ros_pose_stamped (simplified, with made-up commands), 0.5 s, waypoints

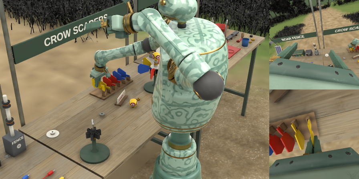R 471 -482 81, 19 -13 -97, 58 81 0, 3. L 347 256 736, 84 -45 -32, -55 -73 -42, 110. Base. Camera 197 1505 1221, 2 -86 -51, -100 -2 0
right_pose: {position: {x: 0.4715, y: -0.4820, z: 0.0810}, orientation: {x: 0.305, y: 0.946, z: -0.033, w: 0.109}}
right_gripper: {position: 0.0030}
left_pose: {position: {x: 0.3474, y: 0.2562, z: 0.7359}, orientation: {x: 0.723, y: -0.370, z: 0.584, w: 0.010}}
left_gripper: {position: 0.1100}
base: {forward: 0.0000, left: 0.0000, turn_left: 0.000}

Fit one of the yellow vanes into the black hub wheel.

right_pose: {position: {x: 0.4813, y: -0.3100, z: 0.1535}, orientation: {x: 0.304, y: 0.945, z: -0.035, w: 0.117}}
right_gripper: {position: 0.0004}
left_pose: {position: {x: 0.3477, y: 0.2566, z: 0.7357}, orientation: {x: 0.723, y: -0.370, z: 0.584, w: 0.010}}
base: {forward: 0.0001, left: 0.0000, turn_left: 0.000}
